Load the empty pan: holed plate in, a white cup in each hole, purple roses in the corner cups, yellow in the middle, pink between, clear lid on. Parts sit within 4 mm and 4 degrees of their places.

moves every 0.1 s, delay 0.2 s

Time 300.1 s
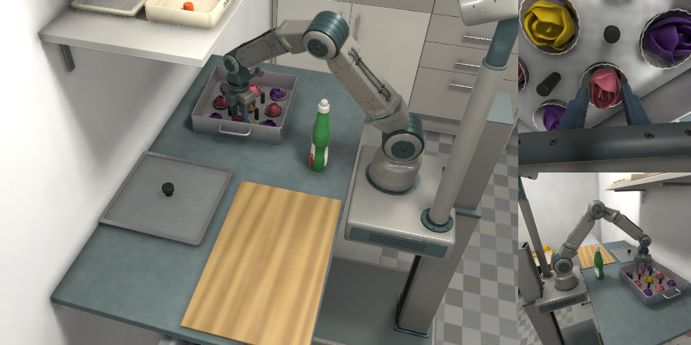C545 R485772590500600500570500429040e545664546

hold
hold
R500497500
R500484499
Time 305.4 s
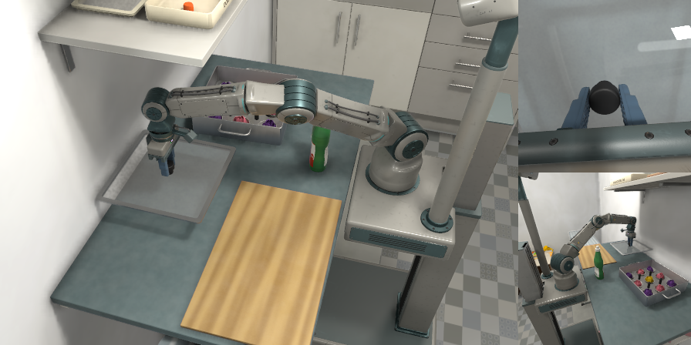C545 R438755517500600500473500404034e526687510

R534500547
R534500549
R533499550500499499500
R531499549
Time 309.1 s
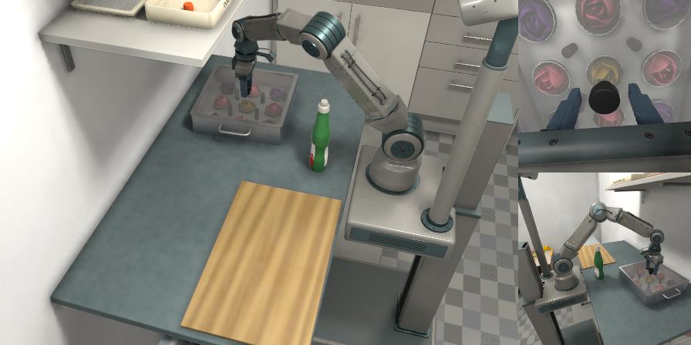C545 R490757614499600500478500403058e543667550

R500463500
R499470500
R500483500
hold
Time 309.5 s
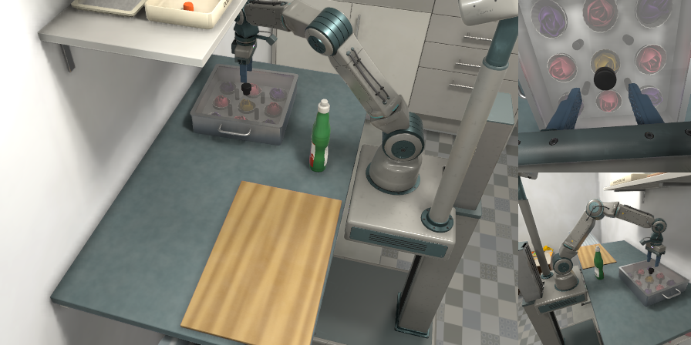C545 R490741614499600501478500403058e547663548

hold
hold
R500500500
hold
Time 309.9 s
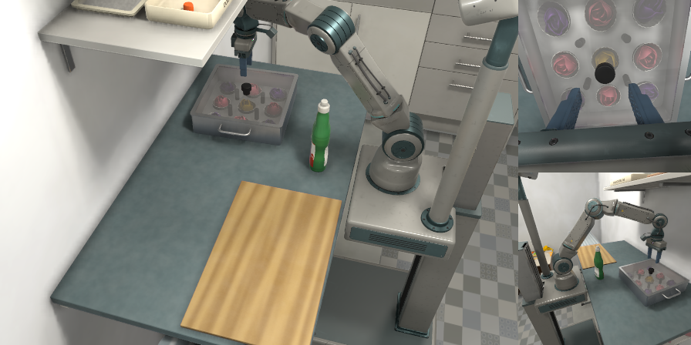C545 R490737614499600501478500403058e548662548

hold
hold
hold
hold
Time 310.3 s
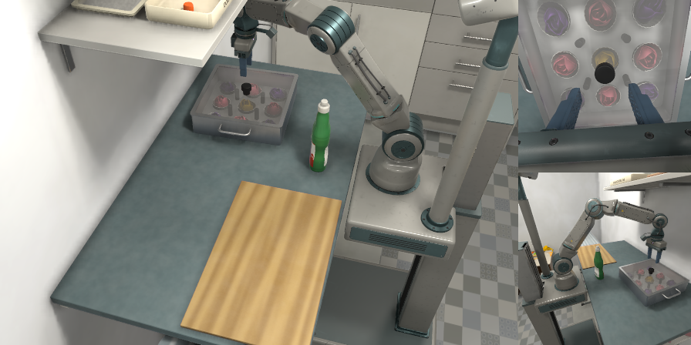C545 R490737614499600500478500403058e548662548

hold
hold
hold
hold
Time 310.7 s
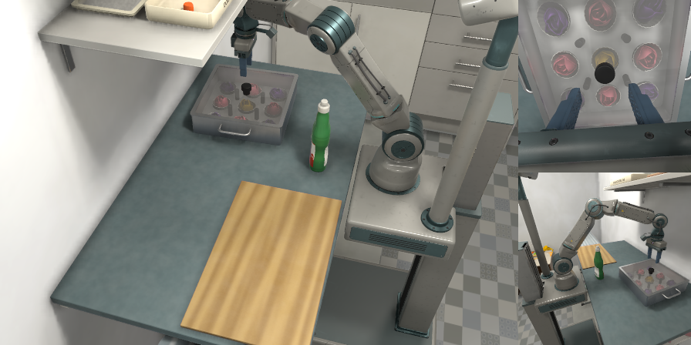C545 R490737614499600500478500403058e548662548

done
